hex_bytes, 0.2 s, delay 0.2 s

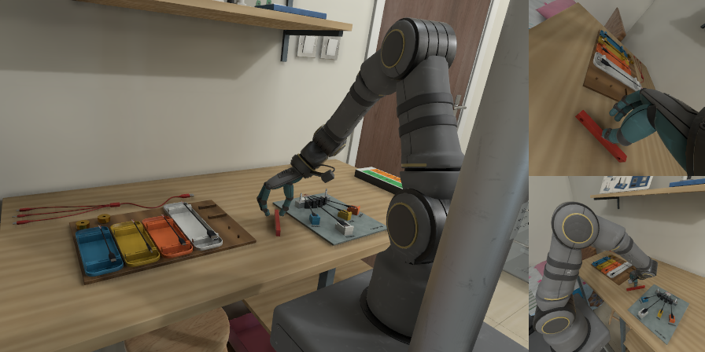R 58 367 784, -3 100 0, -100 -3 -6, 23, tips 13 22 105, 20 57 105, 6 57 105. Base. Camera 409, 3 33 94, 100 -9 0

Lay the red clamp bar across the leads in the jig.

7FF7EE84D7ED7F9802B47800800800800800800800800800800800800
